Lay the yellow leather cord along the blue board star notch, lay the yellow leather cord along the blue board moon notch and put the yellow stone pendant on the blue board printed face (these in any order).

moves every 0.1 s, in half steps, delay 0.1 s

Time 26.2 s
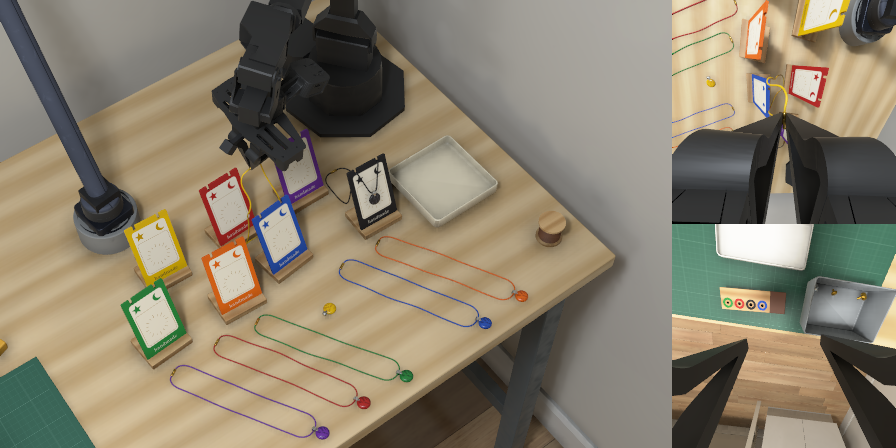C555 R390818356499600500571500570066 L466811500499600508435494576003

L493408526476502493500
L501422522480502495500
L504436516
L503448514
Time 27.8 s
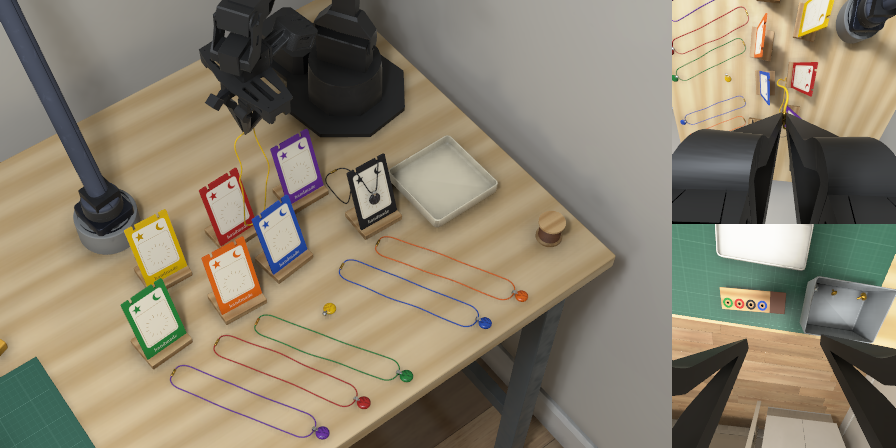C555 R390818356499600500571500570066 L466800503505600500436503577003

hold
hold
hold
hold
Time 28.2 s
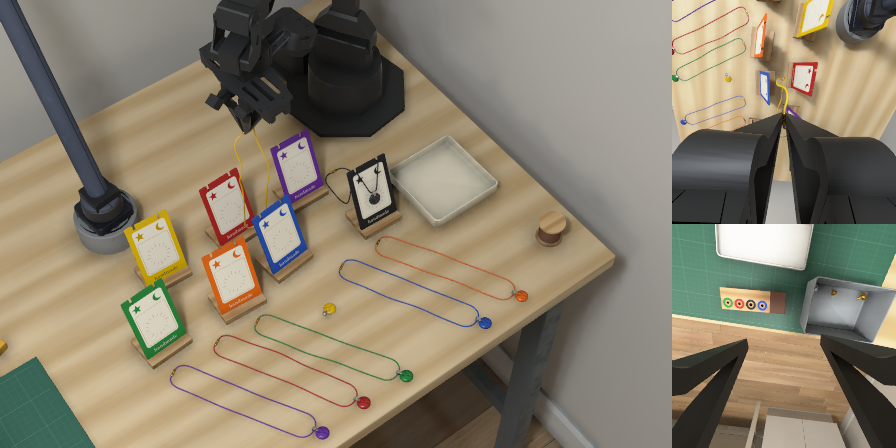C555 R390818356499600500571500570066 L466800503505600500436503577003

hold
hold
hold
hold
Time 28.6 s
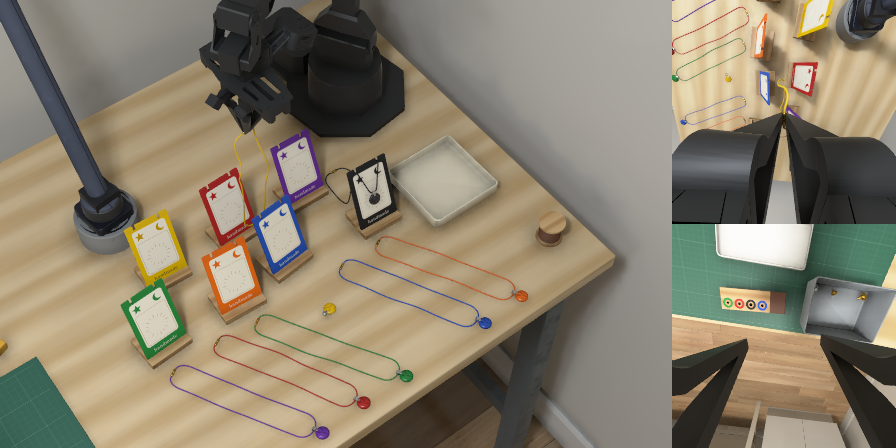C555 R390818356499600500571500570066 L466800503505600500436503577003

hold
hold
hold
hold
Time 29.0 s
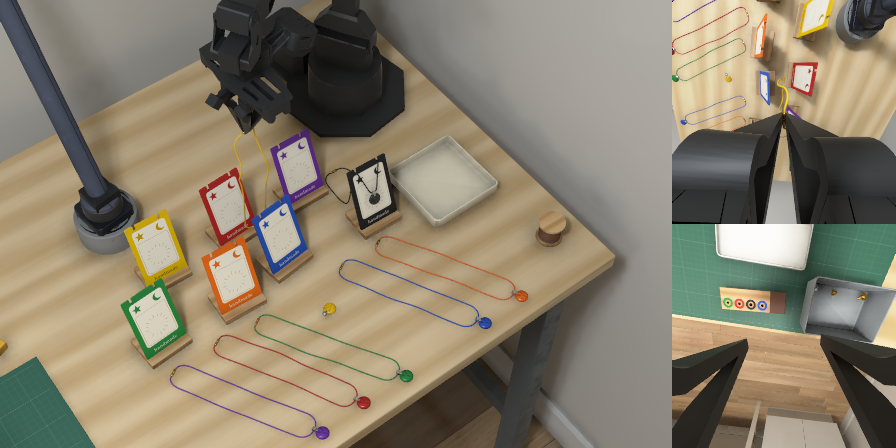C555 R390818356499600500571500570066 L466800503505600500436503577003

L501484498493500503500
L505494491496500502500
L513502482500498504500
L523512474504498505500
L529524466509496508500
L535528461512496512500
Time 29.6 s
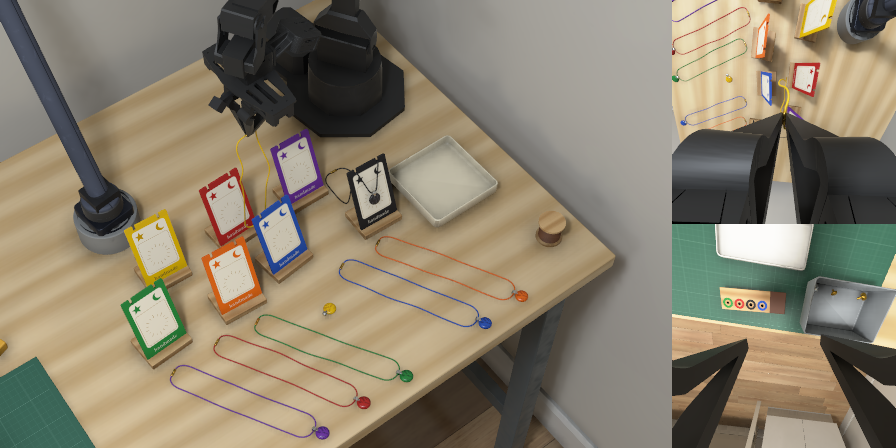C555 R390818356499600500571500570066 L468801501504600502436501577003

L537530457514496515500
L540532456516496516500
L535530461514496515500
L528526468513496513500
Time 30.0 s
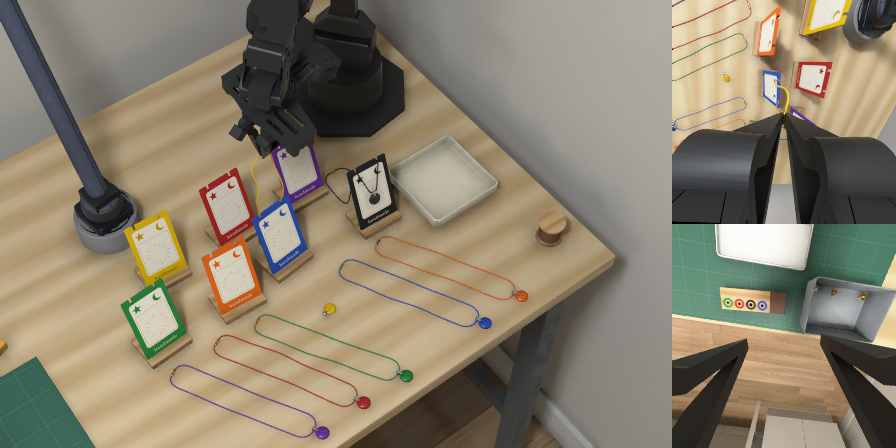C555 R390818356499600500571500570066 L473807495497599511435490576003

L519518476510498511500
L512510484507498509500
hold
L502496492
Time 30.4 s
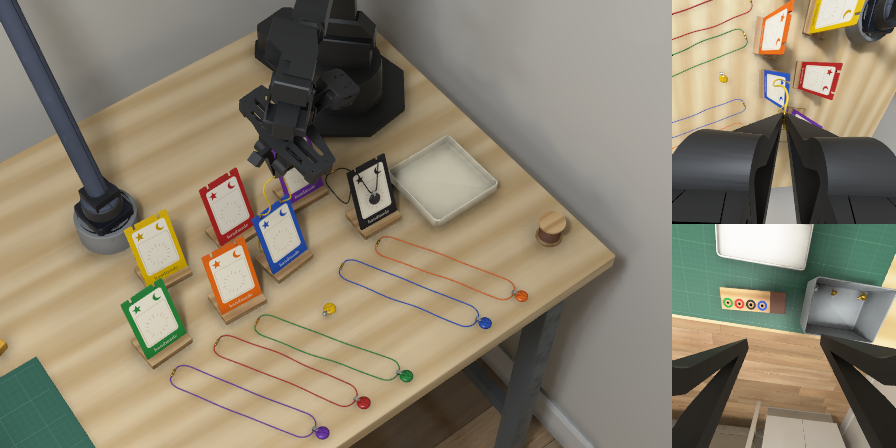C555 R390818356499600500571500570066 L476811492492598517435482574003

L501492494
hold
hold
hold
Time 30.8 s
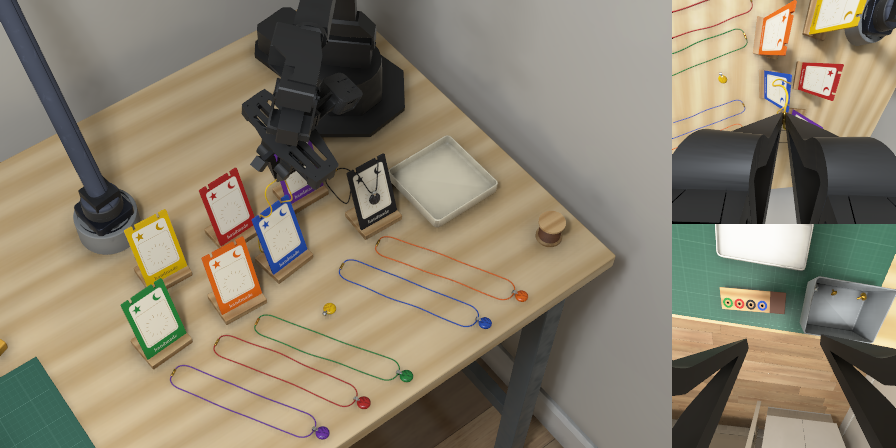C555 R390818356499600500571500570066 L477812492491598517435481573003

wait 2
L500488504495502501500
L499488509493502500500
L497496512
L495504516491502499500
L492508516
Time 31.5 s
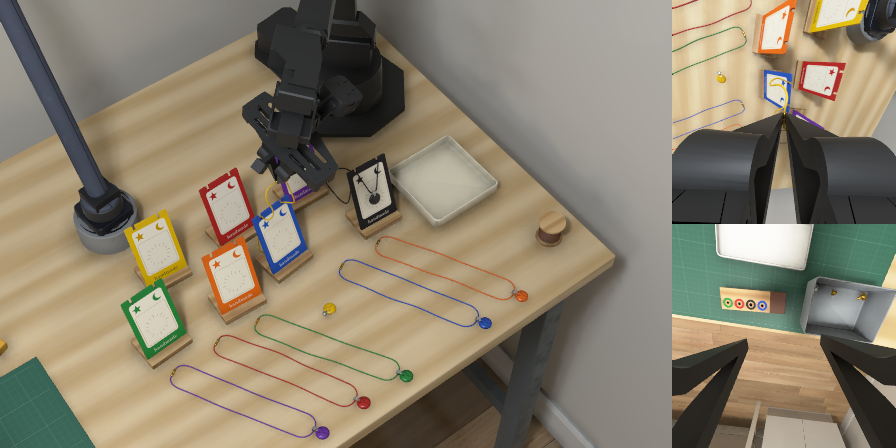C555 R390818356499600500571500570066 L477814492492598518435481574003

L492514516493502500500
L491526511496502502500
L490536508501502503500
L492536505502500504500
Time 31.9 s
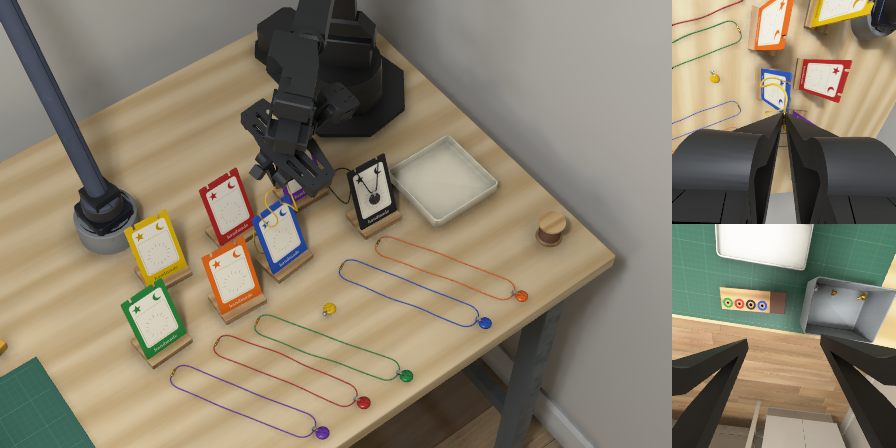C555 R390818356499600500571500570066 L476820494492598518436481574003

L495534504
L496530502502498504500
L499522502
hold
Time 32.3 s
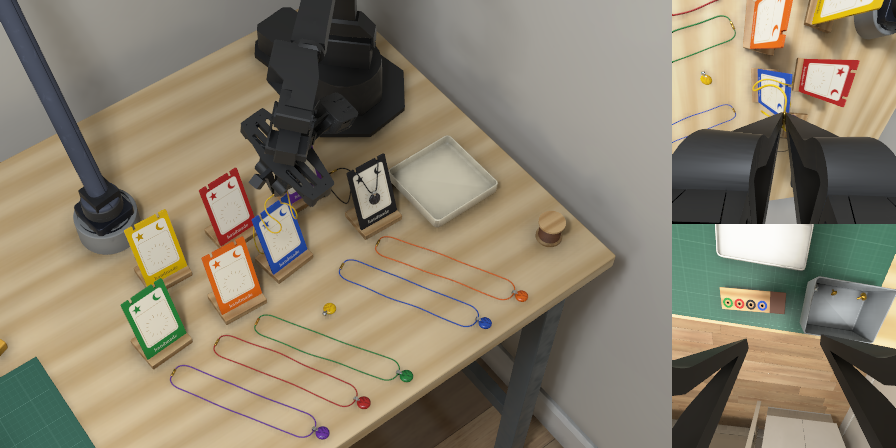C555 R390818356499600500571500570066 L475825495490598520436479574003

L500506500
hold
hold
hold
hold
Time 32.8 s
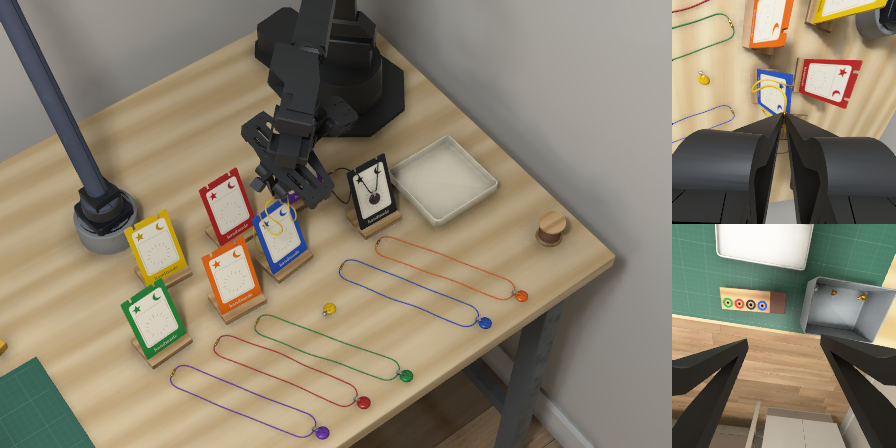C555 R390818356499600500571500570066 L475826495490598520436479573003

hold
L498478499493500500500
L496458500489500498500
L493438503484500495500
L489418507481502493500
L485402517475502492500
L481392524474502489500
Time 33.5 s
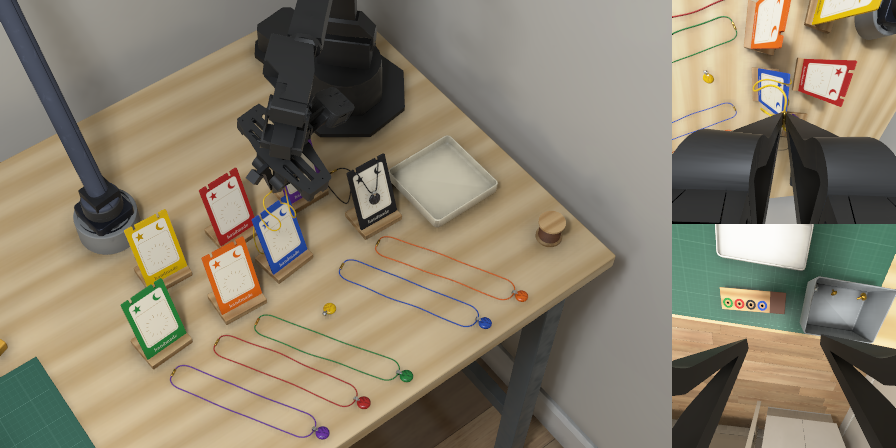C555 R390818356499600500571500570066 L474820496494599516435484574003

L473392533472502488500
L470396538472504488500
L467408539474504489500
L471422536477502491500
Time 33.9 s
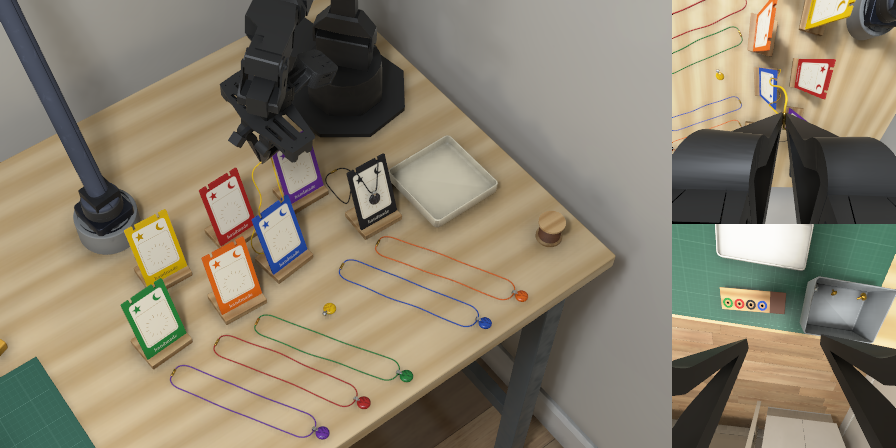C555 R390818356499600500571500570066 L470809500502600506435496576003

L478436529480502495500
L485448521
L492458514
L497466510490500501500
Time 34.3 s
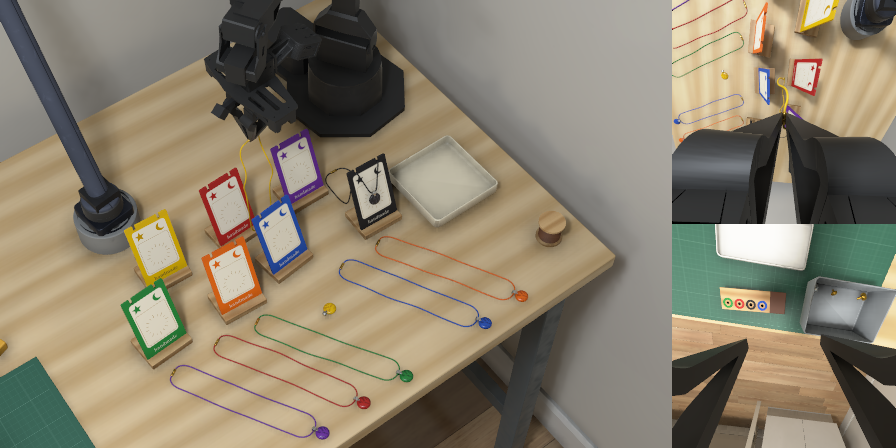C555 R390818356499600500571500570066 L467804504505600501436503577003

hold
hold
hold
hold
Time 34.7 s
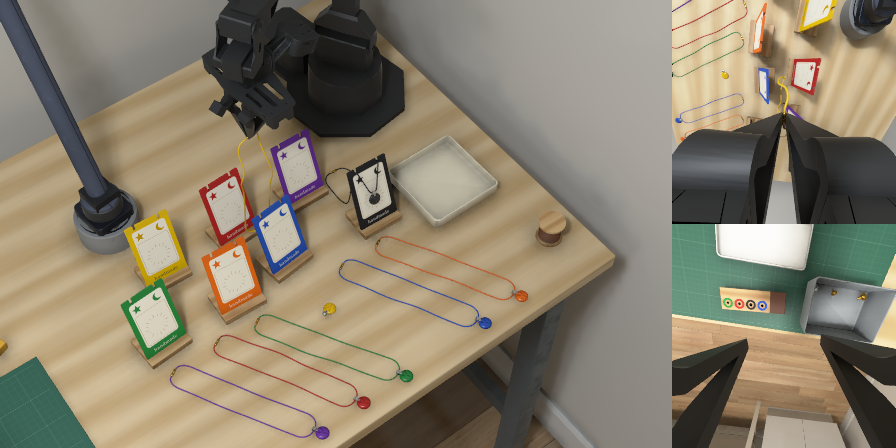C555 R390818356499600500571500570066 L467804504506600501436503576003

hold
hold
hold
hold
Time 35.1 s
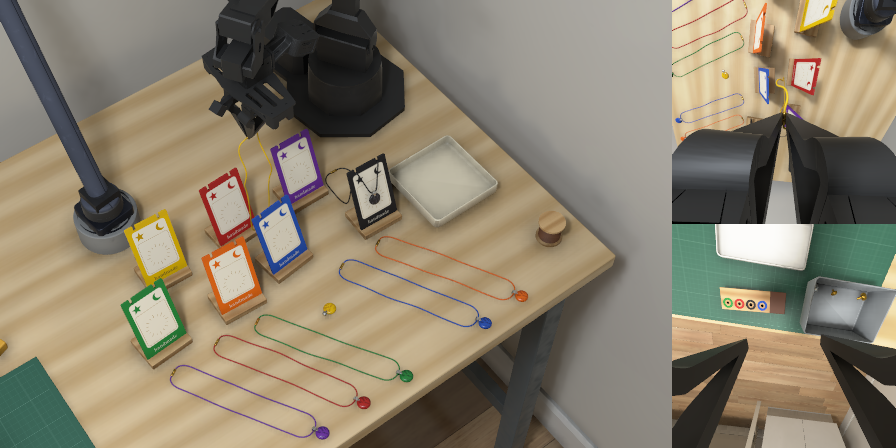C555 R390818356499600500571500570066 L467803504506600501436503576003

hold
hold
hold
hold
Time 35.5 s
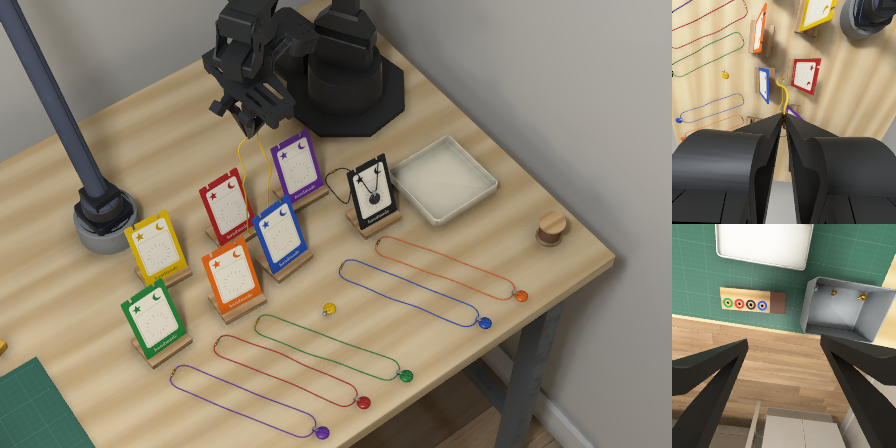C555 R390818356499600500571500570066 L467803504506600501436503576003

hold
hold
hold
hold
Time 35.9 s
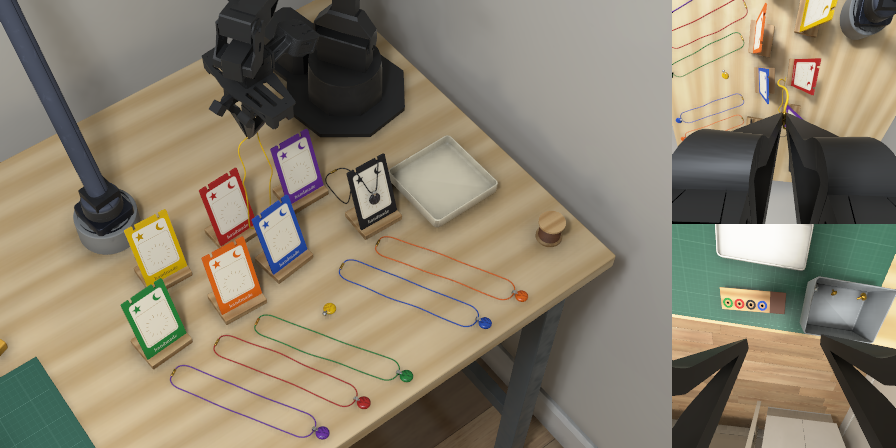C555 R390818356499600500571500570066 L467803504506600501436503576003

hold
hold
hold
hold
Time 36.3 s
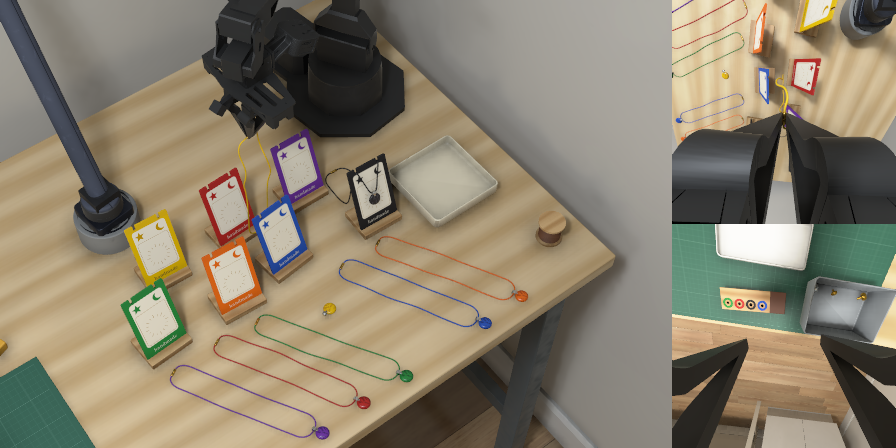C555 R390818356499600500571500570066 L467803504506600501436503576003

hold
hold
hold
hold
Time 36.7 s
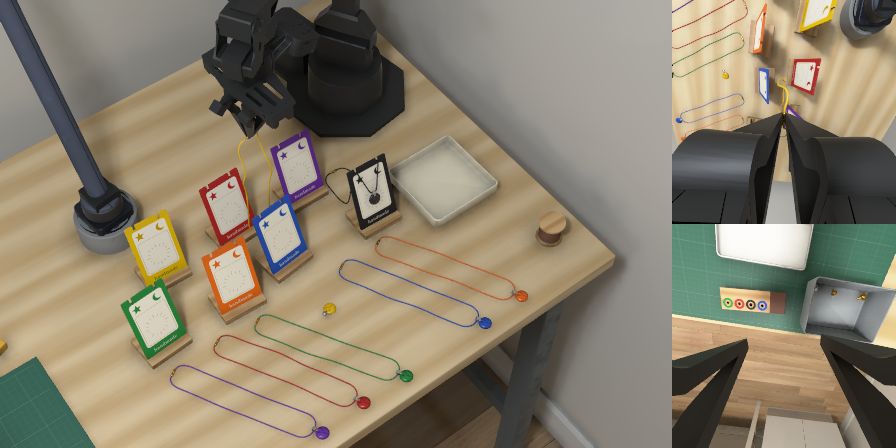C555 R390818356499600500571500570066 L467803504506600501436503576003

hold
hold
hold
hold
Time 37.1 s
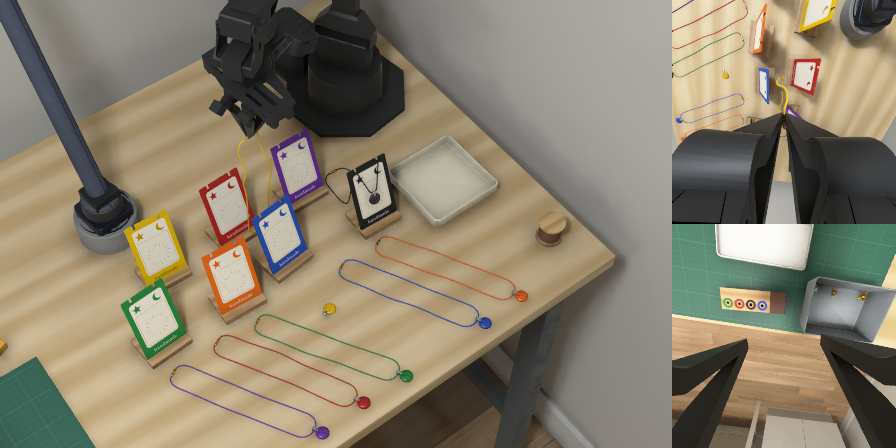C555 R390818356499600500571500570066 L467803504506600501436503576003

hold
hold
hold
hold
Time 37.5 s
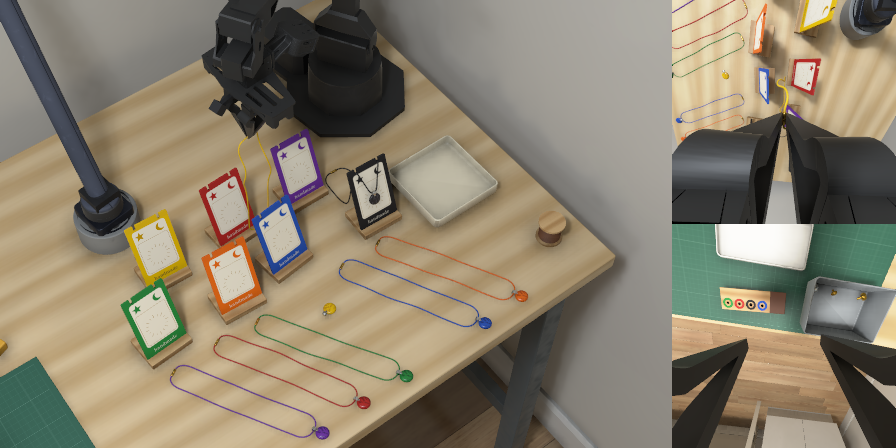C555 R390818356499600500571500570066 L467803504506600501436503576003

hold
hold
hold
hold
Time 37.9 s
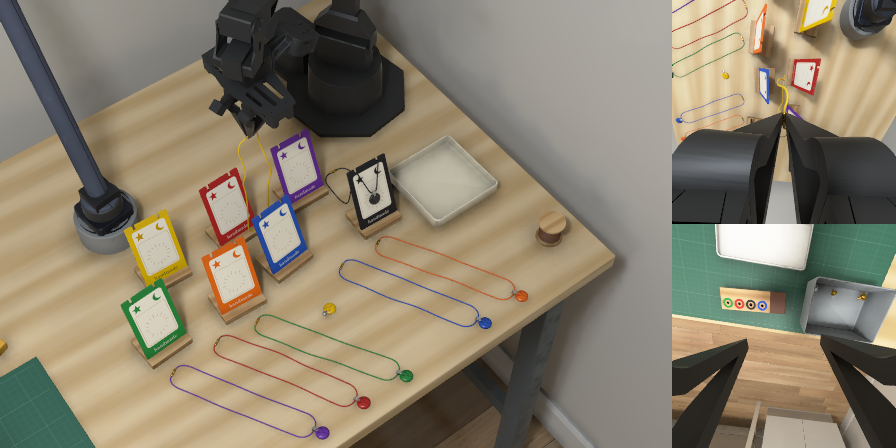C555 R390818356499600500571500570066 L467803504506600501436503576003

hold
L501486505492500502500
L501502505493500500500
L500532500497498501500
L501558494503498502500
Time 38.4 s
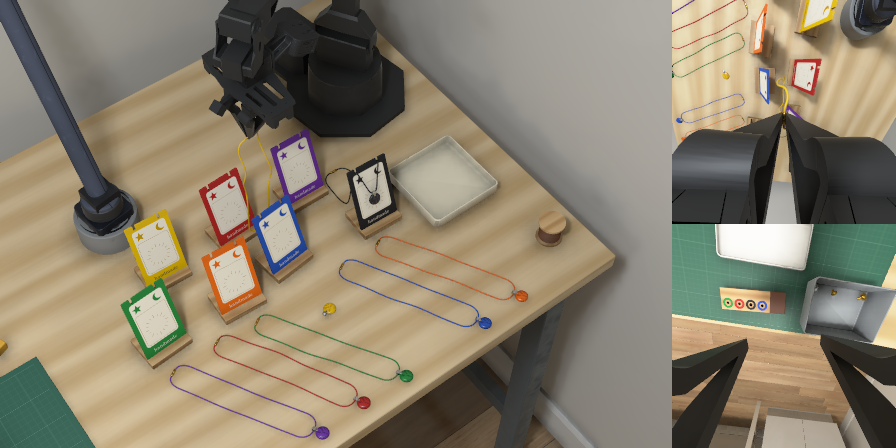C555 R390818356499600500571500570066 L467805504506600500436504576003

L506570490506498506500
L512574484511498509500
L515570483513498513500
L516562481513498513500
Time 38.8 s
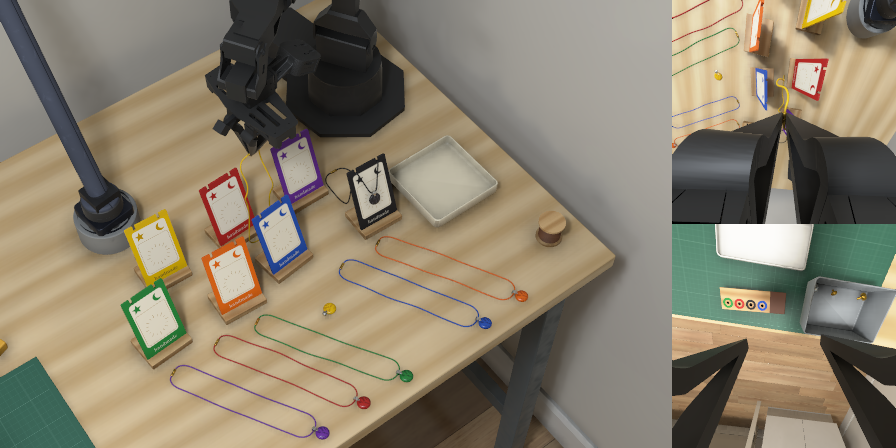C555 R390818356499600500571500570066 L468815502504600504435499576003

L514548485512498512500
L510534487508498510500
hold
hold
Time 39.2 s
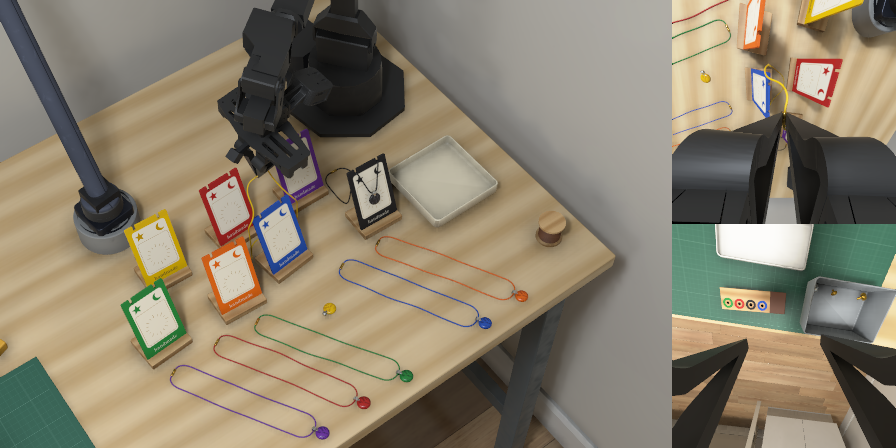C555 R390818356499600500571500570066 L470822500498599510435491575003

hold
L501502498
hold
hold
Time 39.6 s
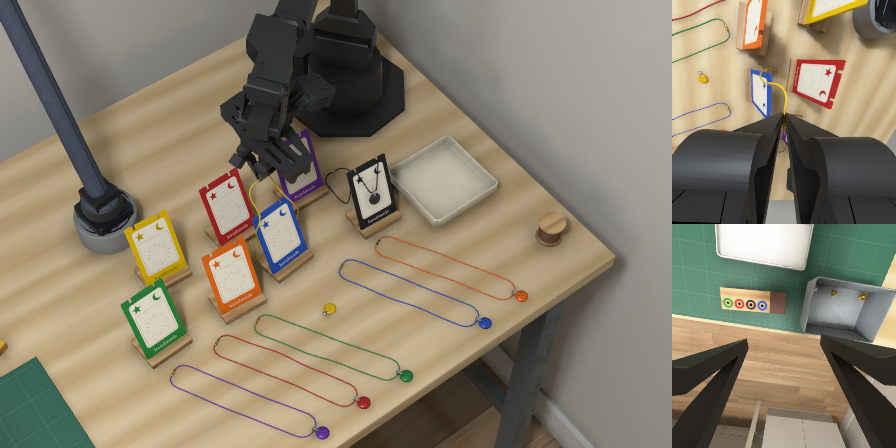C555 R390818356499600500571500570066 L470823500497599511435490575003

hold
hold
hold
hold
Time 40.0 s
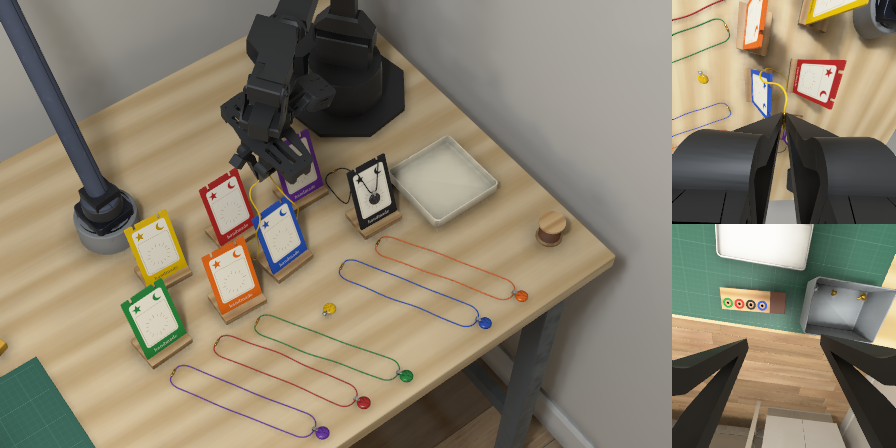C555 R390818356499600500571500570066 L470823500497599511435490575003

hold
hold
hold
hold
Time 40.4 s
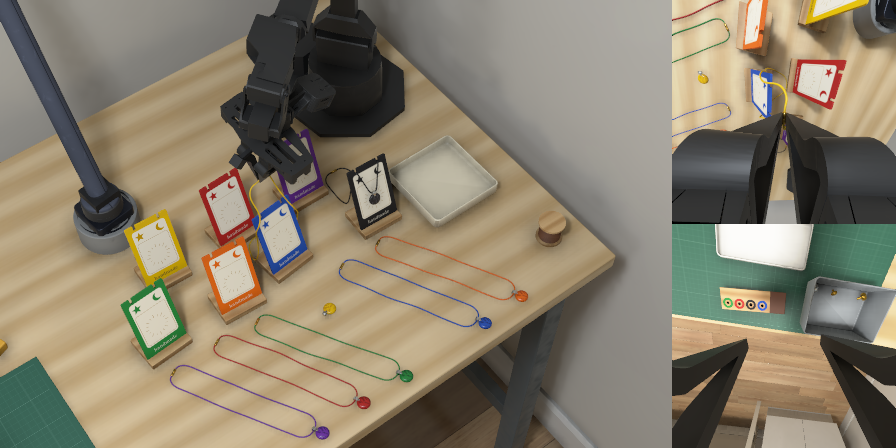C555 R390818356499600500571500570066 L470823500497599511435490575003

hold
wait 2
L498486503494500499500
L495474509488500497500
L488464516483502494500
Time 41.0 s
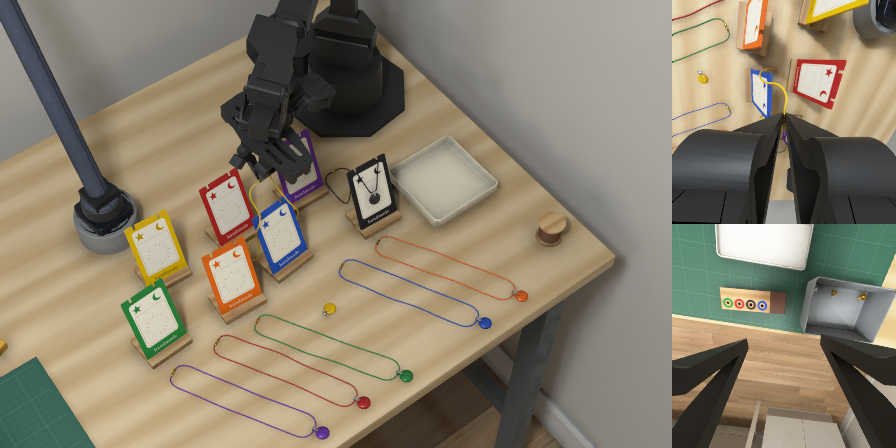C555 R390818356499600500571500570066 L470823500498599511434490575003

L482452522477504491500
L480442521474504489500
L483436517474502489500
L487442513477502491500
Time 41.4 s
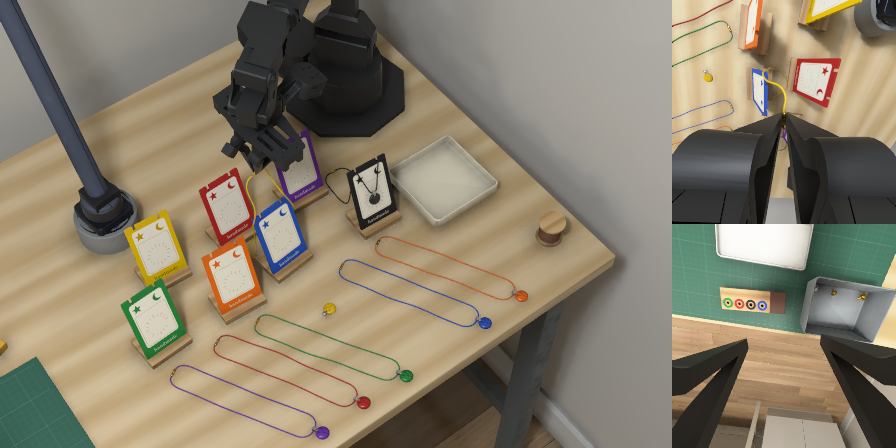C555 R390818356499600500571500570066 L468819502504600503435500576003

L492450509483502494500
L494458506
hold
L499468502
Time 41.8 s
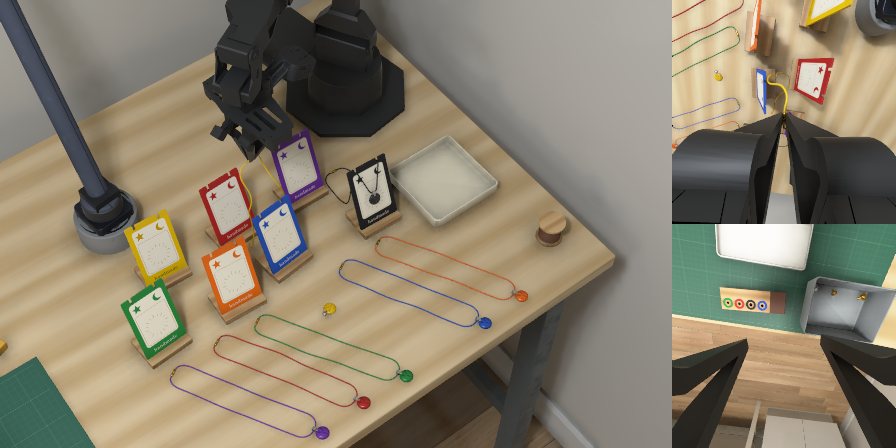C555 R390818356499600500571500570066 L466816504509600498436507576003

hold
hold
hold
hold
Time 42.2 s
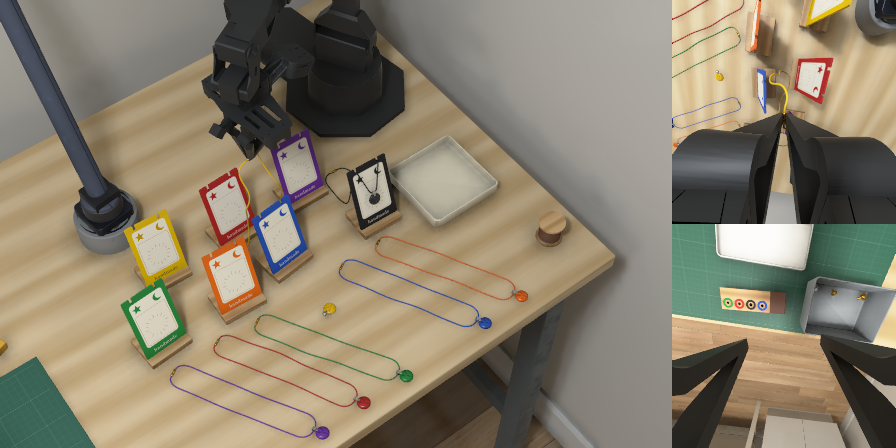C555 R390818356499600500571500570066 L466816504509600498436507576003

hold
hold
hold
hold
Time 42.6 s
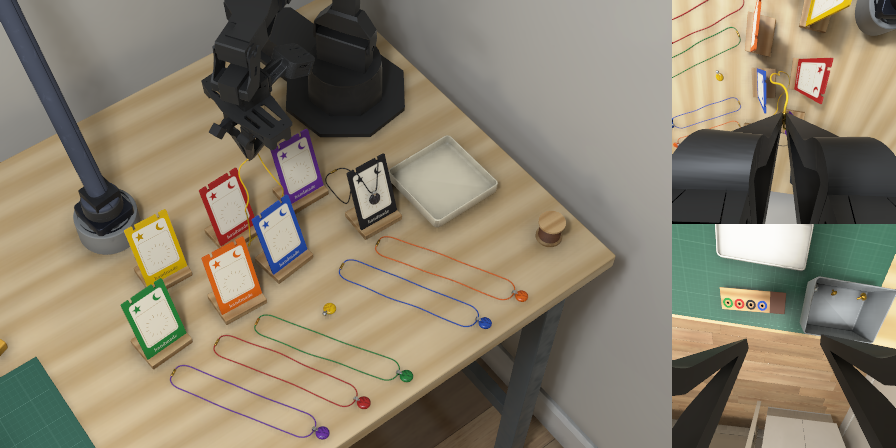C555 R390818356499600500571500570066 L466815504509600498436507576003

hold
hold
L506476501492496505500
L512480503492490505500
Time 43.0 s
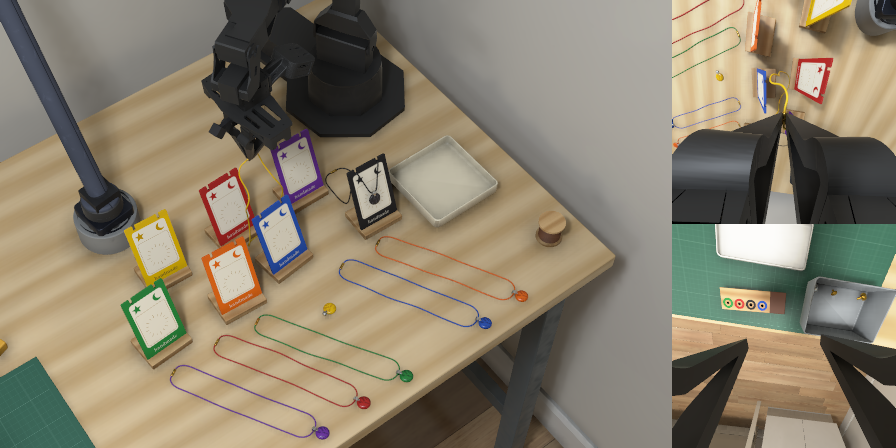C555 R390818356499600500571500570066 L466815504509600498436507576003

L523482500494484506500
L530486497498478508500
L532494489499476509500
L530500485502476508500
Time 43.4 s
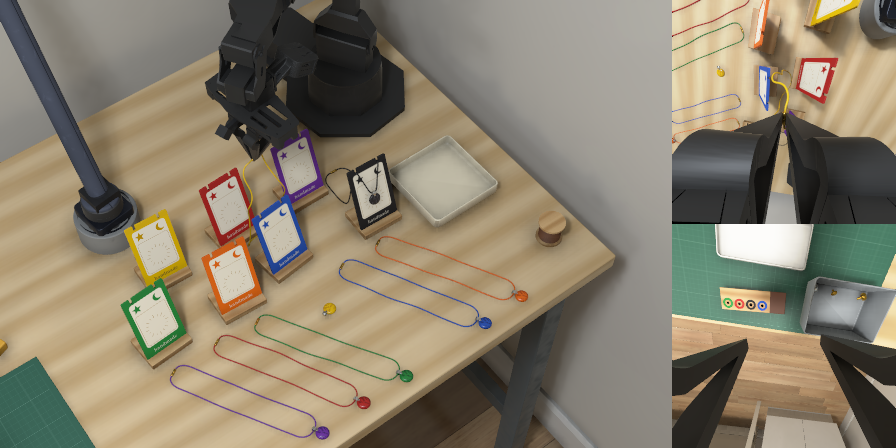C555 R390818356499600500571500570066 L469815503507600499430506571003

L524502487503480507500
L516504489504486505500
hold
L504496493
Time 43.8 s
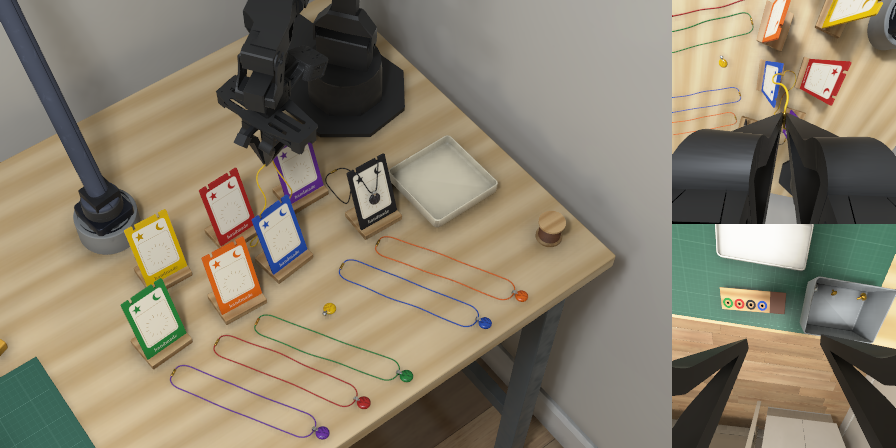C555 R390818356499600500571500570066 L473817502504600502423502564003

hold
hold
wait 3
L497484501493500500500
L492480502491500499500
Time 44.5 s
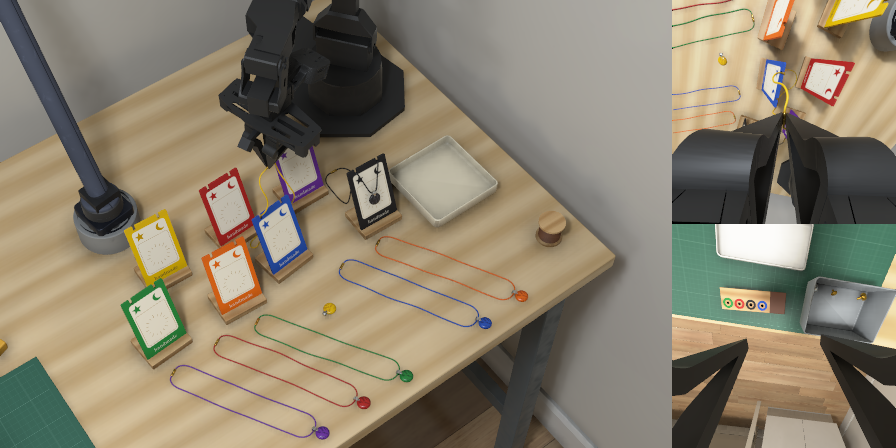C555 R390818356499600500571500570066 L473817501504600503423502564003

L482484499492502498500
L473488491492506498500
L468490483496510500500
L467492473499514502500
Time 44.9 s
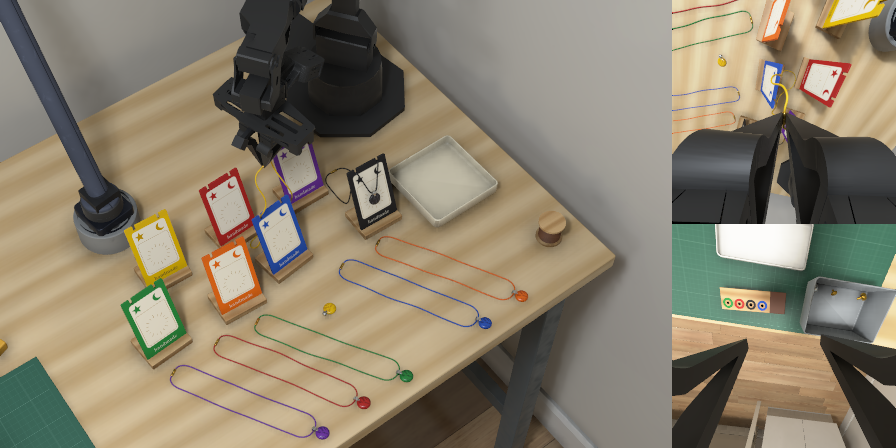C555 R390818356499600500571500570066 L470816501506600501424504565003

L477494468504516505500
L487494467507516509500
L501494468508516510500
L509496470508514510500
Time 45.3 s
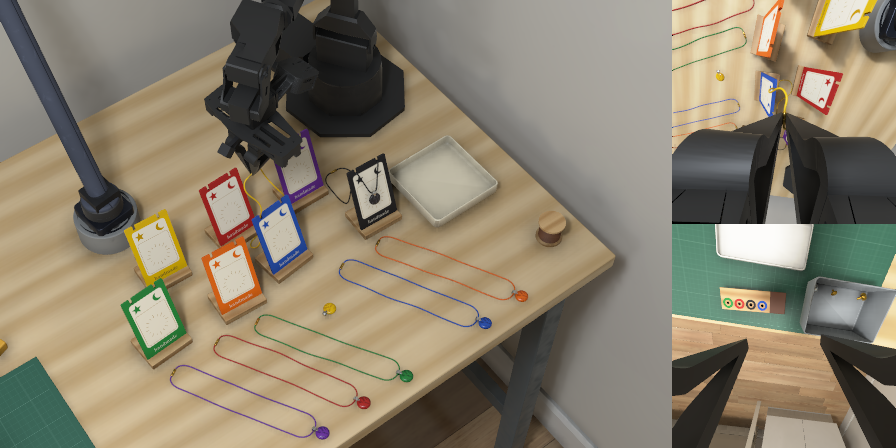C555 R390818356499600500571500570066 L468817496503600505431498573003

L510494476507512509500
L507494481505510508500
L505492487
hold
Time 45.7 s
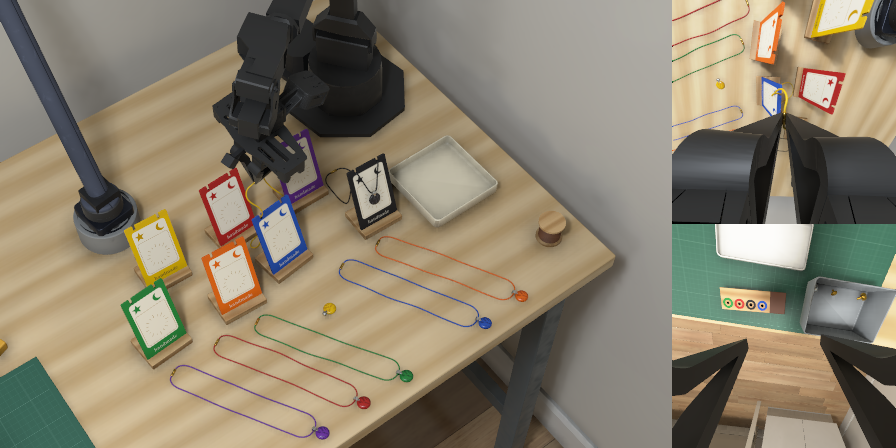C555 R390818356499600500571500570066 L469817494500600508435494576003

hold
hold
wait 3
L501492494499502502500
L504492493501504503500
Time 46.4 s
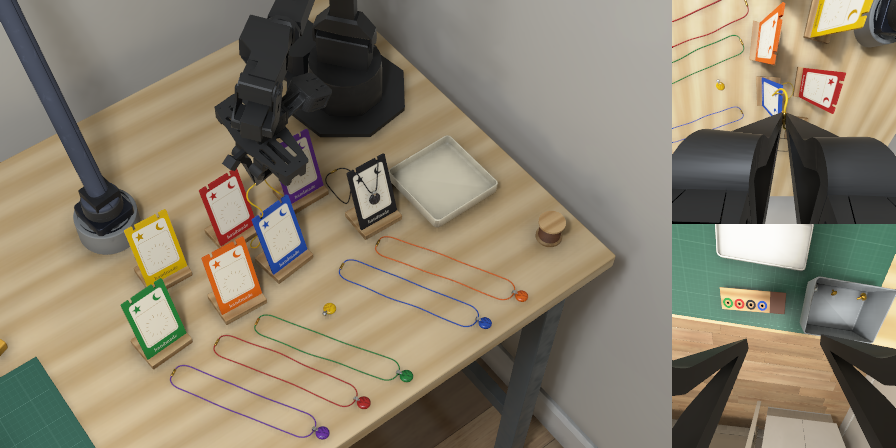C555 R390818356499600500571500570066 L469817494500600509436493576003

L508494491504508505500
L512496488507512509500
L514498485510514511500
L515498483510516511500
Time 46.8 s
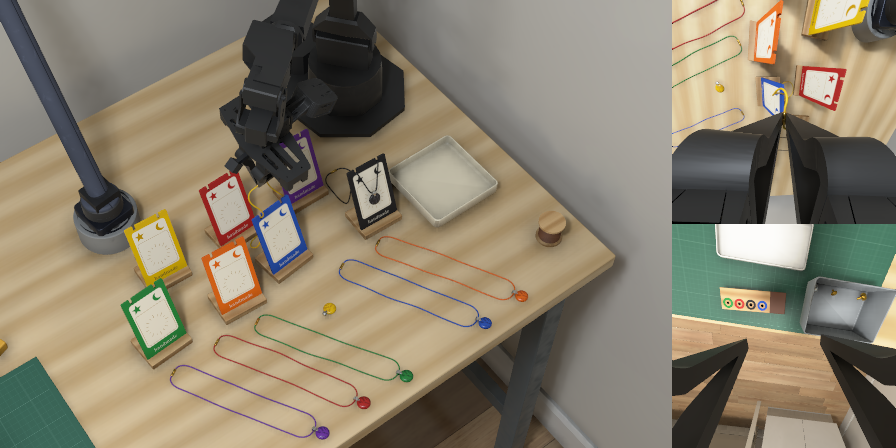C555 R390818356499600500571500570066 L470818493498599513441488580003

L514496485508512510500
L511494486506510506500
hold
hold
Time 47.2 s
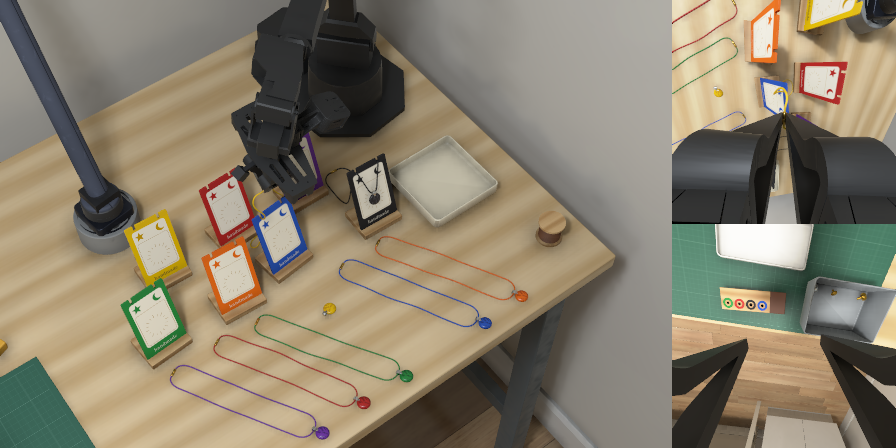C555 R390818356499600500571500570066 L472818491495598518446482582003

hold
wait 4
L500494493498500503500
L497496489500500504500
L497502482503500507500
